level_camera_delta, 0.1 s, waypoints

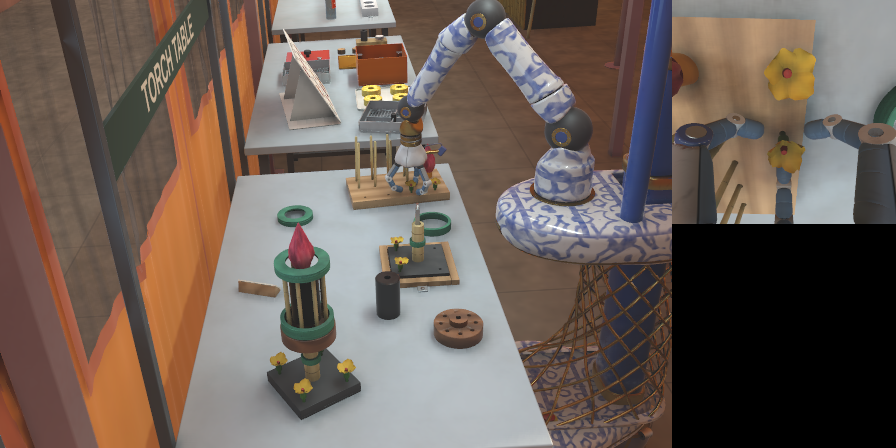R 162 952 1883, 0 100 1, -38 1 -93, 47, tips 0 -32 133, 28 16 133, -27 16 133. Base. Camera 985, -3 49 87, 100 6 0

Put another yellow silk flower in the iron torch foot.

R500499500500499500492t500504500i496497500m504498500 B500500500
